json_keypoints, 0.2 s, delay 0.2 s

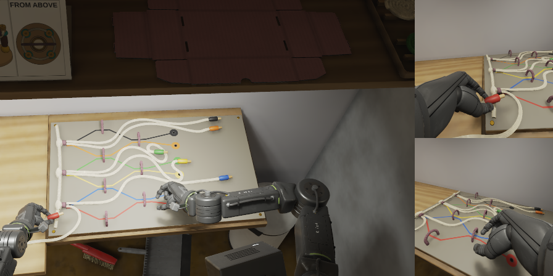R 478 48 84, 7 57 -82, 99 -14 0, 12, tips 13 22 104, 13 57 105, 5 36 63, -8 34 56, -17 32 50. L 511 358 53, 11 -56 -82, -98 -18 0, 5, tips 14 -27 105, 13 -50 106, 6 -38 52, -8 -37 47, -18 -35 43. Base. Camera -134 275 1385, 50 -27 -82, -28 -95 14
{"right": {"points": [469.1, -19.9, 182.7, 462.1, 50.3, 84.2, 494.0, 45.9, 84.1], "thumb": [12.8, 21.8, 104.2], "index": [13.2, 56.8, 104.9], "middle": [5.2, 36.3, 62.6], "ring": [-8.3, 33.9, 55.9], "little": [-17.5, 32.4, 50.2]}, "left": {"points": [498.0, 425.5, 151.7, 499.0, 355.6, 53.4, 523.2, 360.2, 53.5], "thumb": [13.8, -26.9, 105.0], "index": [13.0, -50.1, 105.7], "middle": [5.5, -38.1, 52.4], "ring": [-8.1, -36.6, 46.8], "little": [-18.4, -35.0, 43.1]}, "base": [0.0, 0.0, 0.000]}

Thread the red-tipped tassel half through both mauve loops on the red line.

{"right": {"points": [480.5, 63.2, 154.8, 473.7, 133.6, 56.5, 505.9, 129.2, 56.5], "thumb": [12.9, 21.5, 104.2], "index": [13.2, 56.9, 104.9], "middle": [5.2, 36.3, 62.8], "ring": [-7.6, 33.9, 55.5], "little": [-17.2, 32.4, 50.2]}, "left": {"points": [507.4, 359.1, 136.6, 492.2, 290.9, 38.5, 512.1, 289.3, 38.6], "thumb": [14.8, -40.0, 101.0], "index": [15.0, -37.3, 101.0], "middle": [5.5, -38.0, 53.2], "ring": [-8.2, -36.7, 46.5], "little": [-18.2, -35.0, 43.1]}}
